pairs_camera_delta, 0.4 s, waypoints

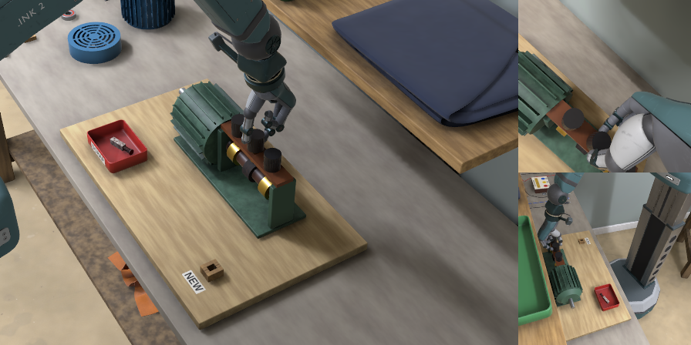R -4 -64 1481, -37 78 50, 75 -7 66, 15, tips 14 26 124, 16 67 125, 6 44 67. Camera 1979, 3 -73 -68

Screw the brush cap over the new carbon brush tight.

position x=+0 y=+2 z=-3 rotation rx=+11.9 ry=+25.2 rz=+29.4 grip=-15 thumb thumb_x=+2 thumb_y=+12 thumb_z=-3 index index_x=+1 index_y=-13 index_z=-4 middle middle_x=+0 middle_y=+0 middle_z=-4
